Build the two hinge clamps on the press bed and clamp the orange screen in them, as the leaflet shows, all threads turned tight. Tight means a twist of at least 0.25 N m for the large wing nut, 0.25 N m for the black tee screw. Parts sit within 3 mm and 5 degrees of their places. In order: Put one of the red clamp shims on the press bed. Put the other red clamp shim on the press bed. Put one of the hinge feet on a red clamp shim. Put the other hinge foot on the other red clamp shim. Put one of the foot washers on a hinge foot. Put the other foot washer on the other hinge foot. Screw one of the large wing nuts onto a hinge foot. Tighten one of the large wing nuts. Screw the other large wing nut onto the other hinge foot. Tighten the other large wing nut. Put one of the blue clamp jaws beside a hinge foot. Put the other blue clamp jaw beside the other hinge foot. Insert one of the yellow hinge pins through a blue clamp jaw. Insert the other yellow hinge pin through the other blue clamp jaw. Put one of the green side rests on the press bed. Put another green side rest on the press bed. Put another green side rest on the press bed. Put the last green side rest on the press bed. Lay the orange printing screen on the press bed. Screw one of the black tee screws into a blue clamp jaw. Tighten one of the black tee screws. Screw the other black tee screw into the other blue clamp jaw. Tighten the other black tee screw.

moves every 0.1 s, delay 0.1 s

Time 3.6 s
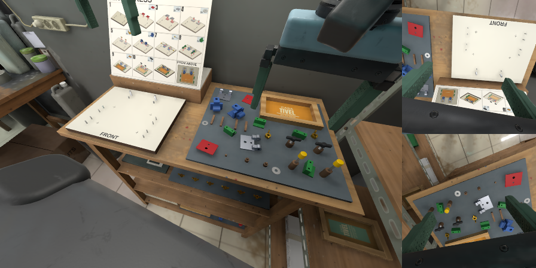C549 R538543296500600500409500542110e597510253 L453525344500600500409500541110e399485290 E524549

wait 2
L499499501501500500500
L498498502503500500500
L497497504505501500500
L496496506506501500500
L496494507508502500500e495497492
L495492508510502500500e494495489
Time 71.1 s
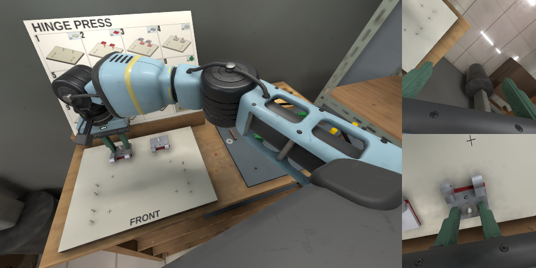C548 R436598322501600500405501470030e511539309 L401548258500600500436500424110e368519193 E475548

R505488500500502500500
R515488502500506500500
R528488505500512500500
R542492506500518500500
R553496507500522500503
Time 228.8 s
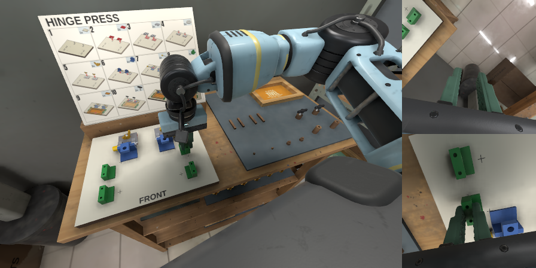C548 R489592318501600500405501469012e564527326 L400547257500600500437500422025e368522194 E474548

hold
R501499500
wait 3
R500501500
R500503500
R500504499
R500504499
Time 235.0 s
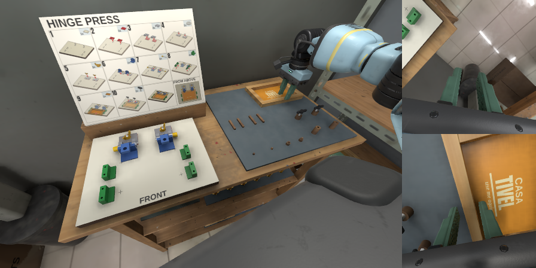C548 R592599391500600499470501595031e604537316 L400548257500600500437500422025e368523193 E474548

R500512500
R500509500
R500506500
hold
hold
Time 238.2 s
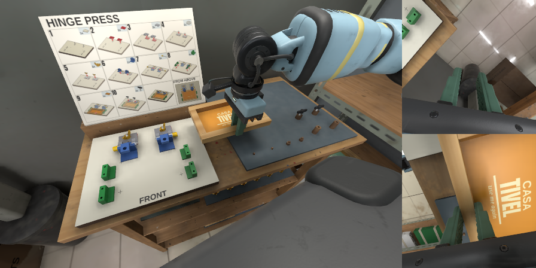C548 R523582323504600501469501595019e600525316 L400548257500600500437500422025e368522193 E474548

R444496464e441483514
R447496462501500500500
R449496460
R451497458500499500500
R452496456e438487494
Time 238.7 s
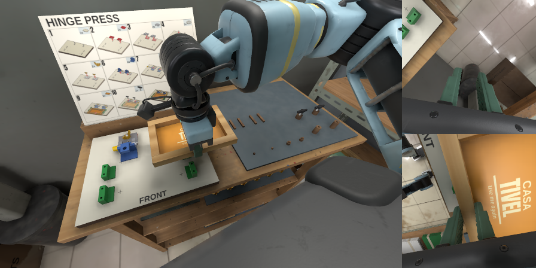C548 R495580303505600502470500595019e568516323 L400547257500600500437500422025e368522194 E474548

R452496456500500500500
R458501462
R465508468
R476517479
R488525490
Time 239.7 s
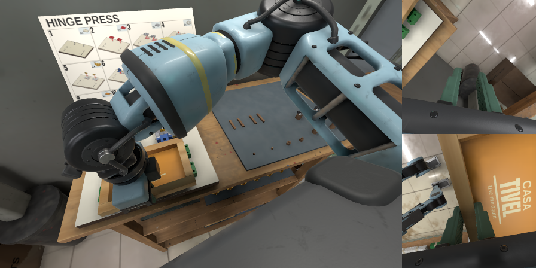C548 R471591282506600501469501595019e532519319 L400548257500600500437500422025e368522193 E474548

hold
R500500501
R499501502
R499502503
R499502503
R499502503
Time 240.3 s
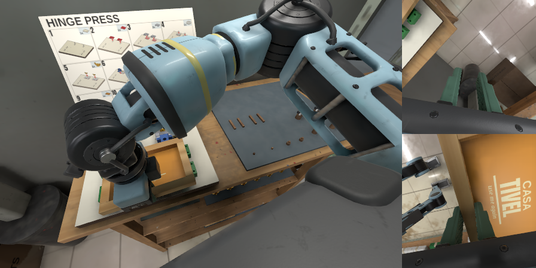C548 R470592283506600501469501595019e532519319 L400548257500600500437500422025e368522193 E474548

R499502502
R499503501
R499503501
R499503501e499498499
R498503500500500501500
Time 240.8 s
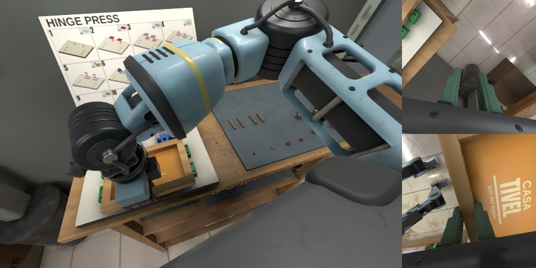C548 R470594283506600501469501595019e532520319 L400548257500600500437500422025e368522193 E474548

R497503499499500502500
R499504499499500503500
R500504500500500503500
R500504500500500503500
R500504501
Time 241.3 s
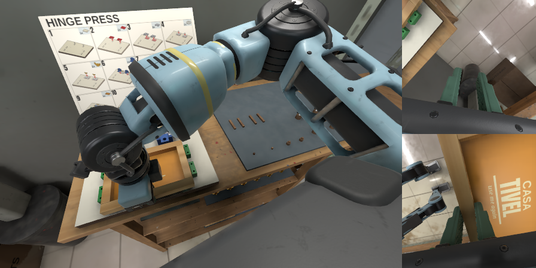C548 R469596283502600500469501595019e533521319 L400547257500600500437500422025e368522193 E474548

R501504501
R501504502
R499502503
R498500505
R498499505
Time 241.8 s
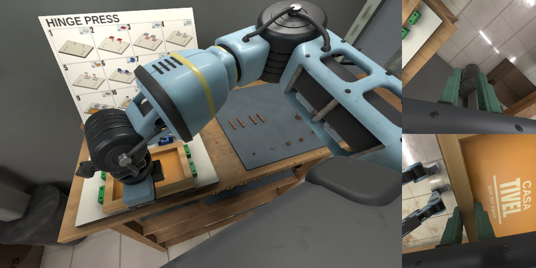C548 R469598284501600500470501595019e534523320 L400548257500600500437500422025e368522193 E474548

R499500505
R499500504
R498500505
R498499505
R498499505
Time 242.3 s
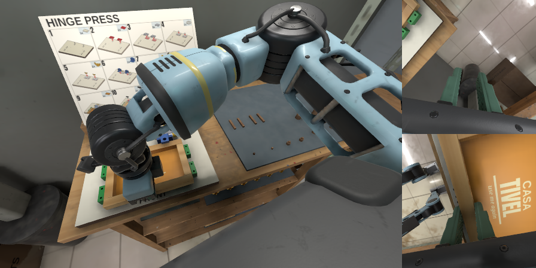C548 R468598287501600500470501595019e534523321 L400548257500600500437500422025e368522193 E474548

R499499505
R499500505
R498500505
R498500504
R499501502
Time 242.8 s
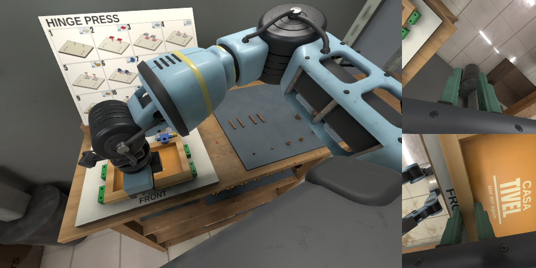C548 R468598289501600500470501595019e535524321 L400548257500600500437500422025e368522193 E474548

hold
hold
hold
R500501500499500500510
hold
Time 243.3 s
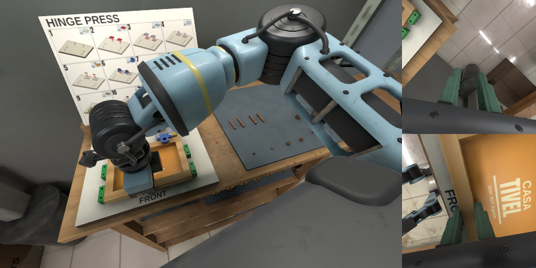C548 R467598290500600500469500595022e535524321 L400548257500600500437500422025e368522193 E474548

R501500500500500500500
hold
R500500500
hold
hold
R500486500
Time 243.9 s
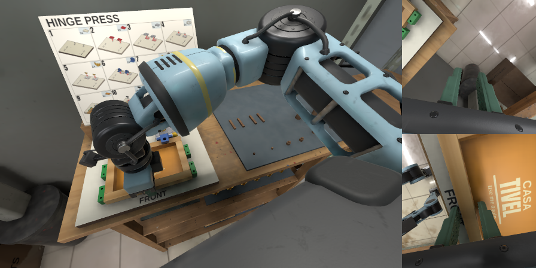C548 R468598290500600499470501595029e535524321 L400548257500600500437500422025e368522193 E474548

R501473501
R508476504
R517487509
R529490517e533491506
R541488524500499500500
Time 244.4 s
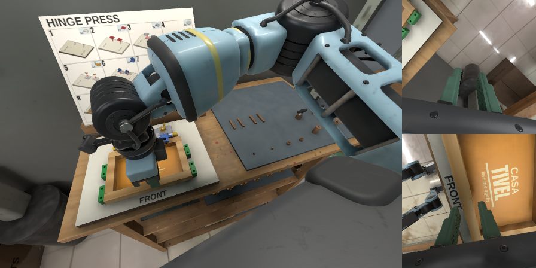C548 R473589292500600499469501595029e540520322 L400548257500600500437500422025e368522193 E474548

R549489527
R551493528
R553496530e561503499
R553499530e562506495
R553500530500499499500e559509491
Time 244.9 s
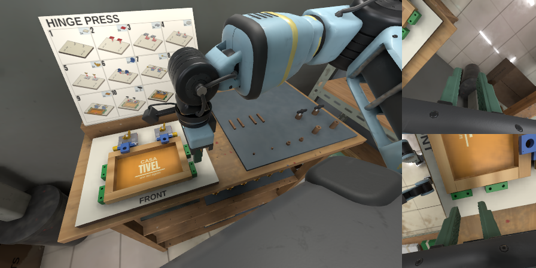C548 R499585307500600499469501595029e570519324 L400548257500600500437500422025e368523193 E474548

R554500530e557512487
R553499531e555512483
R553500530e551511479
R553499530
R553499530501499499500
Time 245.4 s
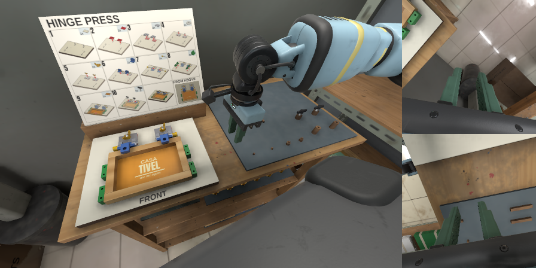C548 R528585323500600499468501595029e601525316 L400548257500600500437500422025e368522193 E474548

R553499531
R553499531
R554499531
R553500530500500500497
R553500530500499500497
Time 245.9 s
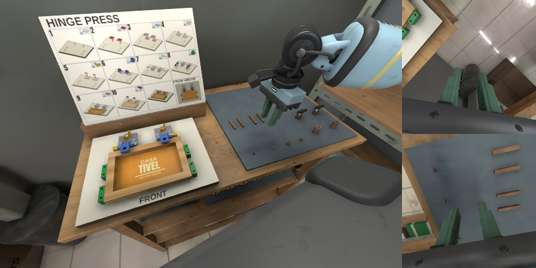C548 R557585340500600499467501594029e621534303 L400548257500600500437500422025e368523193 E474548

R552499530500499499497
R550500529
R546502527
R541505524
R537507521
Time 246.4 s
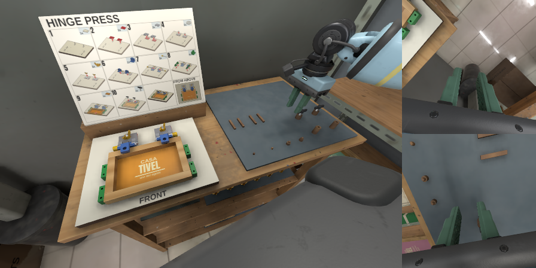C548 R583585355500600499466502594026e628538295 L400548257500600500437500422025e368523193 E474548

R531508518
R527508516501499500500
R520507512
R513505508
R506502504
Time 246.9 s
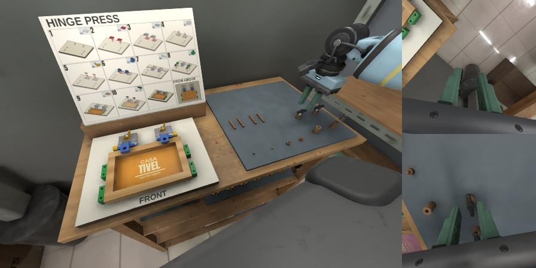C548 R598589363500600499465501594026e629540294 L400548257500600500437500422025e368522193 E474548

hold
hold
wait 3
R499500500e500496500 Le500501500
hold
hold
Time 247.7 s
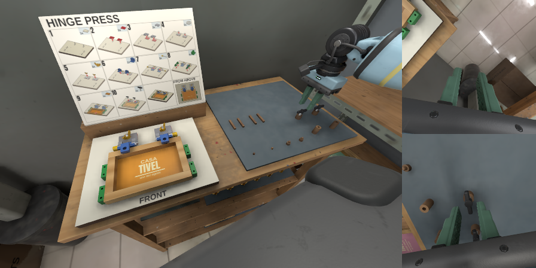C548 R599590363501600499465501594026e629539294 L400548257500600500437500422025e368523194 E474548

hold
hold
R499504500
R499510500
R500514500
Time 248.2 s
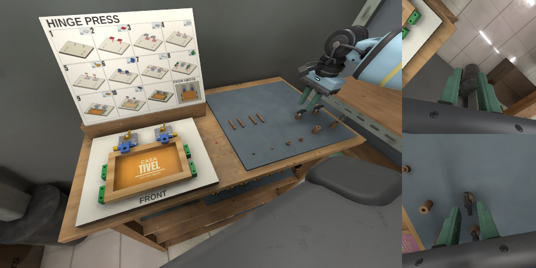C548 R598591363500600499465501594026e629539294 L400548257500600500437500422025e368523194 E474548

R501516500
R500513500
R500508500
hold
R500501500
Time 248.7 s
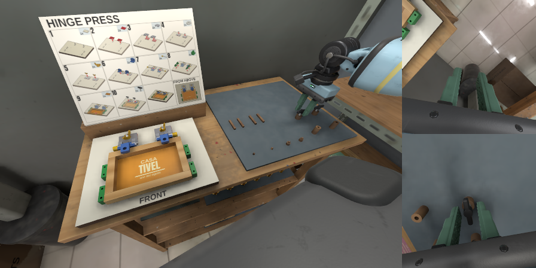C548 R598597363501600499465501594026e629540294 L400548257500600500437500422025e368523194 E474548

hold
hold
R500500500500501500474
hold
R500500500500500500500
hold
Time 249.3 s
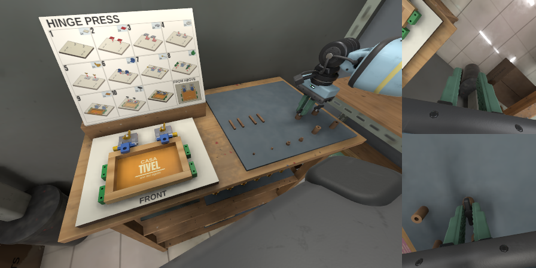C548 R598597363500600499466501594012e629540294 L400548257500600500437500422025e368523194 E474548

hold
hold
R500485500
R499473500
R492476497500498500500
R482487494500495500500
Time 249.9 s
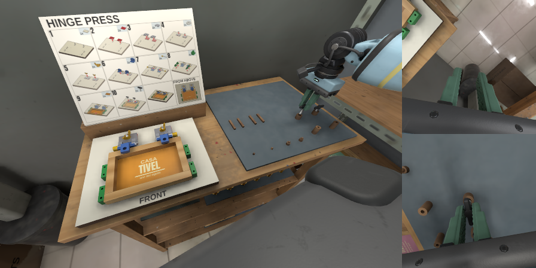C548 R598590363500600499466501594012e629540294 L400548257500600500437500422025e368523194 E474548

R468489490500492500500
R455487487500490500500
R447488484500488500500e488490513
R444491483500487500500e484486516
R443493482500486500500
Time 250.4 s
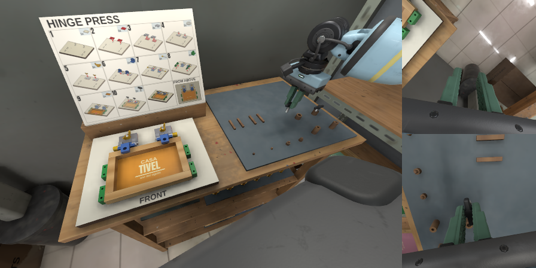C548 R576585357501600500449500586012e626537298 L400548257500600500437500422025e368523194 E474548

R443496482499486500500
R441496482499486501500
R442497482500486501500
R442497482500486500500e469487522
R442498482500486500500e463486523
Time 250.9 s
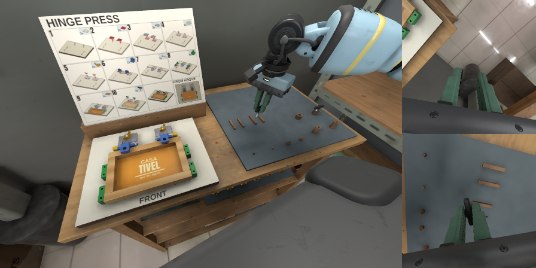C548 R546582347501600500429501570012e614530309 L400548257500600500437500422025e368523194 E474548

R442497482500486500500e459486522
R442497482500486501500e457488520
R442497482500486501500e454489518
R442496482500486501500e450491516
R442497482499486500500e448492513
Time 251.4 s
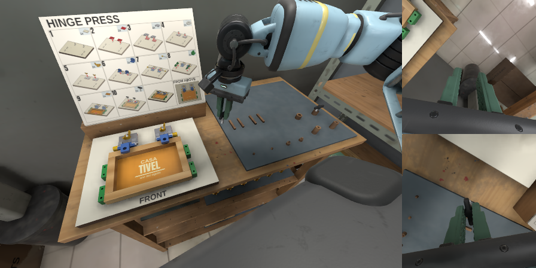C548 R514580338501600500413501549012e591523320 L400548257500600500437500422025e368523194 E474548

R442497482500487500500e446494510
R442496482500487501500e446494506
R441497482500486501500e445495502
R442497482500486501500
R443497482500486500500
